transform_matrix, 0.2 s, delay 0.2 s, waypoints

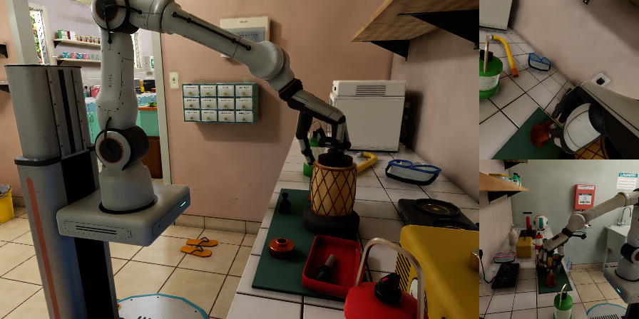R 618 74 125, 4 0 -100, 98 18 4, 24, tips 22 43 176, 34 89 178, 9 89 178, -14 57 94, -31 56 84. Base. Camera 600 -743 342, -24 93 -27, 97 24 -1
matrix: -0.175 0.984 0.042 0.618 0.985 0.175 0.003 0.074 -0.005 0.042 -0.999 0.125; gripper: 0.024; thumb: 0.022 0.043 0.176; index: 0.034 0.089 0.178; middle: 0.009 0.089 0.178; ring: -0.014 0.057 0.094; little: -0.031 0.056 0.084
base: 0.000 0.000 0.000

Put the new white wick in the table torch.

matrix: -0.175 0.984 0.043 0.617 0.985 0.175 0.004 0.074 -0.004 0.043 -0.999 0.107; gripper: 0.019; thumb: 0.022 0.047 0.176; index: 0.033 0.086 0.178; middle: 0.009 0.088 0.177; ring: -0.014 0.058 0.090; little: -0.030 0.056 0.082
